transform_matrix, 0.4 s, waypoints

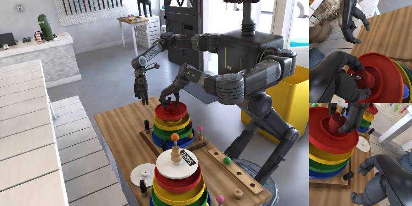R 480 -274 203, 0 0 -100, 40 92 0, 49, tips 15 15 124, 23 79 125, 6 79 125, -10 41 66, -21 39 60. L 400 -113 222, 0 0 -100, -71 71 0, 41, tips 15 -18 125, 24 -74 126, 6 -73 126, -10 -40 66, -21 -39 59. Base. Camera 890 879 845, -33 -81 -48, -90 42 -10
right matrix: -0.916 0.401 0.002 0.480 0.401 0.916 0.001 -0.274 -0.002 0.002 -1.000 0.203; gripper: 0.049; thumb: 0.015 0.015 0.124; index: 0.023 0.079 0.125; middle: 0.006 0.079 0.125; ring: -0.010 0.041 0.066; little: -0.021 0.039 0.060
left matrix: -0.706 -0.708 0.002 0.400 -0.708 0.706 0.000 -0.113 -0.002 -0.002 -1.000 0.222; gripper: 0.041; thumb: 0.015 -0.018 0.125; index: 0.024 -0.074 0.126; middle: 0.006 -0.073 0.126; ring: -0.010 -0.040 0.066; little: -0.021 -0.039 0.059
base: 0.000 0.000 0.000

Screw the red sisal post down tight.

right matrix: -0.913 0.408 -0.001 0.480 0.408 0.913 0.001 -0.274 0.001 0.001 -1.000 0.203; index: 0.023 0.078 0.125; middle: 0.006 0.080 0.125; ring: -0.010 0.040 0.066
left matrix: -0.831 -0.556 0.001 0.400 -0.556 0.831 0.003 -0.113 -0.002 0.002 -1.000 0.222; gripper: 0.021; thumb: 0.018 -0.054 0.113; index: 0.022 -0.056 0.121; middle: 0.005 -0.056 0.119; ring: -0.010 -0.040 0.064; little: -0.021 -0.039 0.056
base: 0.001 0.000 0.000
